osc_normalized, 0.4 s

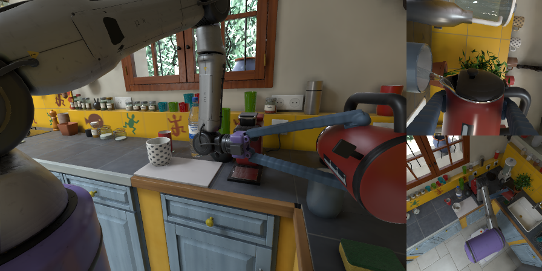R 423 -550 227, -24 -96 10, -2 10 99, 131. Camera -69 -372 404, 89 35 -29, 36 -93 -5

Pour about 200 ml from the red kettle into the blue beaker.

[0.016, 0.005, 0.006, -0.015, 0.059, -0.001, -0.28]
